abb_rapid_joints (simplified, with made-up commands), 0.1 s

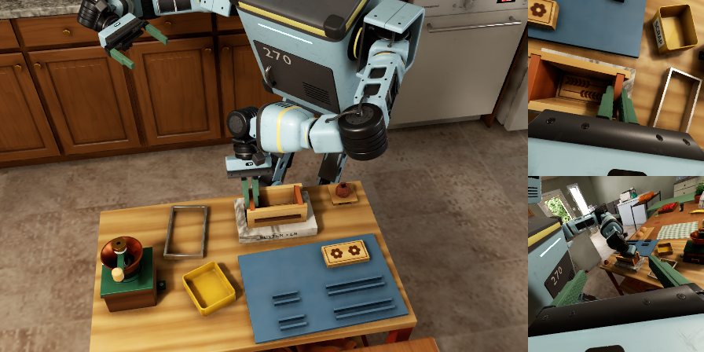R joints 45 70 -5 113 -34 70 -52, 403 -264 350, 4 98 -20, 99 -7 -13, 110. L joints 112 22 -107 110 -119 94 135, 482 125 87, 36 33 -87, 69 -73 1, 11. Torso joints 438. Base. Camera 1190 671 1081, -57 -41 -71, -58 82 0
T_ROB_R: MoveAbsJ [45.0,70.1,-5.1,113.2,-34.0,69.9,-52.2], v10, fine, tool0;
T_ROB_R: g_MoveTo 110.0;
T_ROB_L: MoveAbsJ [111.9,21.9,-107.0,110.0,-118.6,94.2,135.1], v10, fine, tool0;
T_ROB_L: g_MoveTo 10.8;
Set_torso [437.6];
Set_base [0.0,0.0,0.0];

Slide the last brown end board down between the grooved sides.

T_ROB_L: MoveAbsJ [111.8,21.8,-107.1,110.0,-118.6,94.2,135.3], v10, fine, tool0;
T_ROB_L: g_MoveTo 23.8;
Set_base [0.0,0.1,0.0];
